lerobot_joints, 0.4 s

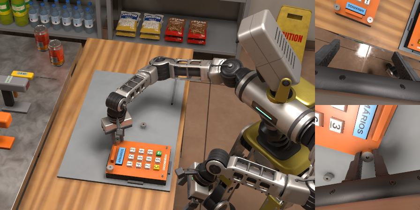R joints 65 58 -59 83 -104 97 -56, 486 -383 66, 0 0 -100, 97 -23 0, 23. L joints 108 30 -94 88 -83 72 -160, 540 64 234, 33 -27 -90, -64 -77 0, 110. Torso joints 414. Base. Camera 1147 654 1472, -45 -55 -70, -79 61 3
{"right_j1.pos": 64.9, "right_j2.pos": 57.8, "right_j3.pos": -59.3, "right_j4.pos": 82.8, "right_j5.pos": -104.1, "right_j6.pos": 97.1, "right_j7.pos": -56.1, "right_grip.pos": 21, "left_j1.pos": 108.0, "left_j2.pos": 30.3, "left_j3.pos": -93.8, "left_j4.pos": 88.5, "left_j5.pos": -83.1, "left_j6.pos": 71.6, "left_j7.pos": -160.1, "left_grip.pos": 100, "t1.pos": 413.8, "forward.pos": 0.0, "left.pos": 0.0, "turn_left.pos": 0.0}

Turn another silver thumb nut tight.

{"right_j1.pos": 62.9, "right_j2.pos": 57.2, "right_j3.pos": -56.1, "right_j4.pos": 82.8, "right_j5.pos": -105.7, "right_j6.pos": 98.3, "right_j7.pos": -3.9, "right_grip.pos": 11, "left_j1.pos": 108.0, "left_j2.pos": 30.3, "left_j3.pos": -93.8, "left_j4.pos": 88.5, "left_j5.pos": -83.1, "left_j6.pos": 71.6, "left_j7.pos": -160.1, "left_grip.pos": 100, "t1.pos": 413.9, "forward.pos": -0.3, "left.pos": 0.0, "turn_left.pos": 0.0}
